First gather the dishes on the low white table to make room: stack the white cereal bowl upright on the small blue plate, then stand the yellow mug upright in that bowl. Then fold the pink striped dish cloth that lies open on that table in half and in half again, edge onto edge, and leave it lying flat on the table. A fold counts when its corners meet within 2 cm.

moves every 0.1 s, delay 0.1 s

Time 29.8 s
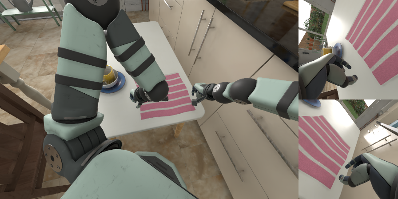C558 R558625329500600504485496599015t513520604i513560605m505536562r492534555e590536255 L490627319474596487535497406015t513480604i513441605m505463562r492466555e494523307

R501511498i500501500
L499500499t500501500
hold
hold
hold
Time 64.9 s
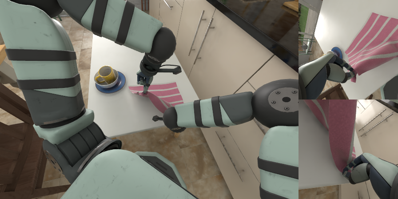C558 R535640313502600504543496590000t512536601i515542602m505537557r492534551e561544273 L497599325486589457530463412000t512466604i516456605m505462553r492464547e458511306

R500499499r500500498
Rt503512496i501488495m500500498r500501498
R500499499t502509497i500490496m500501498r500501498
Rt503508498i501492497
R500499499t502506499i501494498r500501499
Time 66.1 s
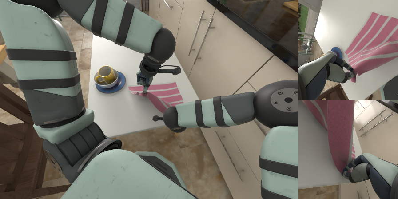C558 R535640313502600504543496590000t512533604i514543605m506537556r492535550e561544273 L496600325486590458530463412000t512466604i516456605m505462553r492464547e458511306

R509500503499492500500t501499500m500500503 L483529499502500501500
R509500503499492500500r500500502 L484531498503500501500
R510500503499491501500r500500502 L485532498503500501500
R510500503499491501500m500500501 L487532497503500501500
R510500503500491500500i499501501 L488532497503500501500
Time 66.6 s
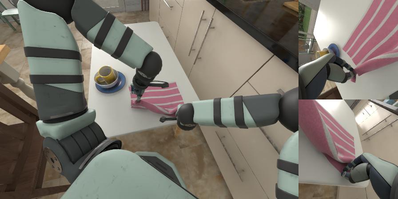C558 R540640315501600502528498596000t513532604i514544604m505537560r492534553e571543270 L487618325484591461531467411000t512466604i516456605m505462553r492464547e458517313

R509499503500491500500t500500501m500500501 L490530497503500501500e510519517
R506493502t500498501i499504501r500500501 L494518498502500500500
R502485500m500500501
R499481499t500495500i499507500m500500502r500500502 L500499499
R500482499t500492500i499510500r500500501
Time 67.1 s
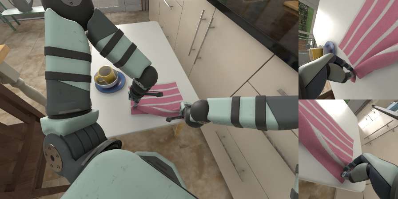C558 R543636316501600502519498598000t513530605i513547606m505537561r492534555e578541266 L484628324484592464532471410000t512466604i516456605m505462553r492464547e461524320

R500489499t500489500i499512500
Rt500489500i500512500
R500499499500499500500t500492500i500508500
hold
hold
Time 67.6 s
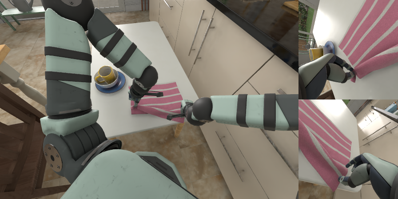C558 R543632316501600502518498598020t512517605i513562605m506537563r492534555e579537264 L484628324484592464531471410000t512466604i516456605m505462553r492464547e461524320

hold
hold
R496509496500504500500
R493519492500507500500
R495520494500505500500e490517513
R498516497e498515508
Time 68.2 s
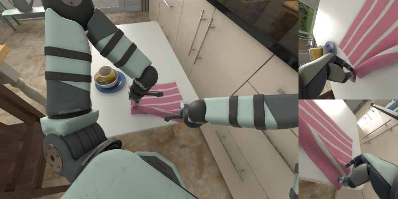C558 R541636314501600502523498597021t512516605i513563605m506537563r492534555e575540267 L484628324484592464531471410000t512466604i516456605m505462553r492464547e461524320

R500510499
hold
hold
Rt501500500
hold
hold
